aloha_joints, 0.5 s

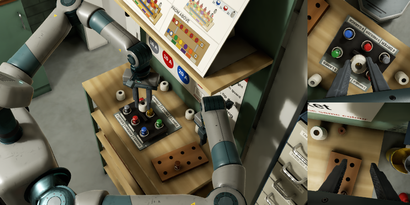R joints 101 44 -97 103 -87 86 -119, 627 -245 92, 9 0 -100, -5 -100 0, 56. L joints 108 25 -100 109 -74 80 122, 535 48 125, -1 -4 -100, -64 77 -3, 37. Torso joints 641. Base. Camera 54 -696 1202, 37 52 -77, 81 -59 -1
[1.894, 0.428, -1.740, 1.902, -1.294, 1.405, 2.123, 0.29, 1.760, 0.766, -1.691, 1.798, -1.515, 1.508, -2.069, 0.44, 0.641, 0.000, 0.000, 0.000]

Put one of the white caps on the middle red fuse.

[1.939, 0.449, -1.775, 2.018, -1.265, 1.351, 2.648, 0.21, 1.759, 0.766, -1.692, 1.797, -1.516, 1.507, -2.069, 0.44, 0.641, 0.000, 0.000, 0.000]
